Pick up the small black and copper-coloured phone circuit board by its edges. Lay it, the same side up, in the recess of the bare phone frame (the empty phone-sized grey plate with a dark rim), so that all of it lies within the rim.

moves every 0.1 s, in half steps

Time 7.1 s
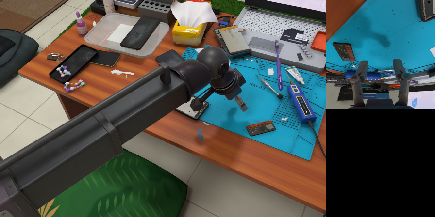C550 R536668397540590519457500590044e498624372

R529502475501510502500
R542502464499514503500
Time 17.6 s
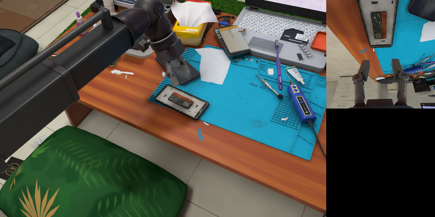C550 R499653408534591476558500582038e468609400

hold
hold
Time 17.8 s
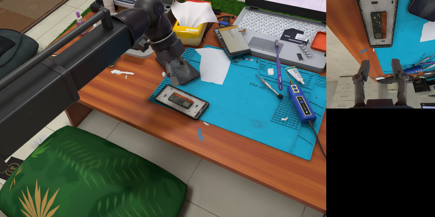C550 R499653408534591476558500582038e468609400

hold
hold
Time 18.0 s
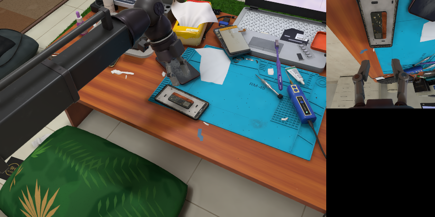C550 R499653408534591476558500582038e468608400

done
